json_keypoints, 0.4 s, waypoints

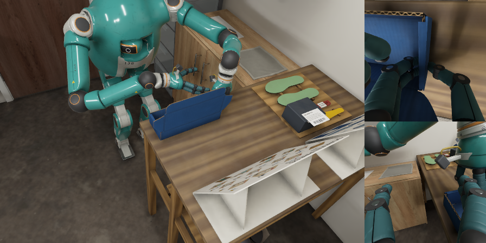R 498 137 959, 23 96 -18, 97 -24 -4, 126, tips 0 -75 146, 12 73 147, -12 74 147. L 627 148 887, 11 -16 -98, 6 99 -16, 4, tips 0 11 143, 12 -10 144, -12 -10 144. Base. Camera 1224 -446 1716, -55 38 -74, 51 86 7
{"right": {"points": [470.2, 22.3, 981.6, 426.9, 154.5, 962.0, 568.6, 119.4, 956.8], "thumb": [0.0, -75.0, 145.5], "index": [11.5, 73.4, 147.1], "middle": [-11.5, 73.9, 146.9]}, "left": {"points": [612.9, 167.7, 1004.6, 627.2, 159.9, 885.2, 625.8, 136.6, 888.8], "thumb": [0.0, 10.7, 142.8], "index": [11.5, -9.9, 144.2], "middle": [-11.5, -10.0, 144.5]}, "base": [0.0, 0.0, 0.000]}

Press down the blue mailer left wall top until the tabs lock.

{"right": {"points": [477.0, 46.5, 952.9, 435.2, 179.3, 934.2, 576.4, 142.5, 928.3], "thumb": [0.0, -74.8, 145.8], "index": [11.5, 73.0, 147.3], "middle": [-11.5, 73.2, 147.1]}, "left": {"points": [612.8, 167.8, 1004.3, 627.1, 158.3, 885.1, 625.9, 138.4, 888.3], "thumb": [0.0, -8.4, 132.5], "index": [11.5, 3.8, 138.2], "middle": [-11.5, 5.0, 137.1]}}
